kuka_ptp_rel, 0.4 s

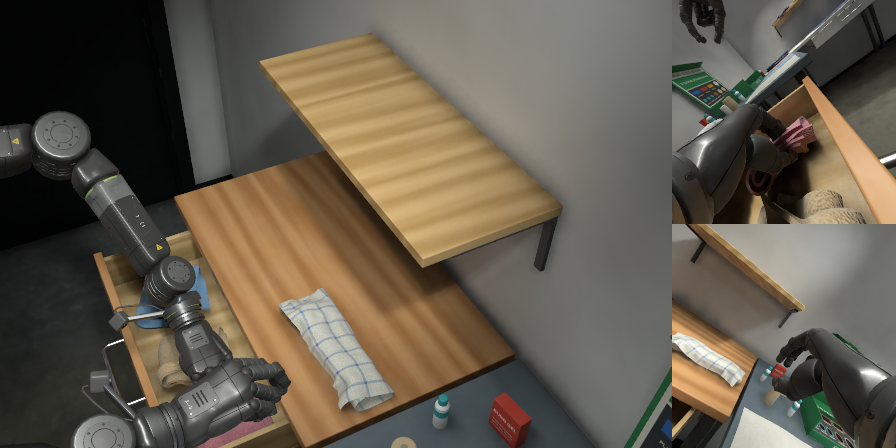R joints 89 97 -86 128 11 -25 79, 510 -374 960, 67 8 -74, 74 8 67, 22, tips 15 28 124, 23 66 125, 6 66 125, -10 40 66, -21 39 60. L joints 91 5 -121 75 20 14 63, 469 -187 712, 2 -44 -90, -4 90 -44, 8, tips 18 -31 125, 24 -54 126, 5 -53 126, -10 -43 56, -22 -42 51. Torso joints 189. Base. Camera 348 -911 1771, 32 66 -68, 89 -45 -1

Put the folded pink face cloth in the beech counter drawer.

L: PTP_REL {A1 -0.35, A2 -0.17, A3 0.26, A4 -0.15, A5 0.09, A6 -0.61, A7 -0.03}
L: GRIP(13.5)
L: SET_thumb({thumb_x -1.4, thumb_y 25.8, thumb_z 6.8})
L: SET_index({index_x 3.1, index_y -22.8, index_z 4.3})
L: SET_middle({middle_x 1.4, middle_y -23.5, middle_z 3.8})
L: SET_ring({ring_x 0.1, ring_y 1.3, ring_z 5.4})
L: SET_little({little_x 0.2, little_y 2.2, little_z 3.4})
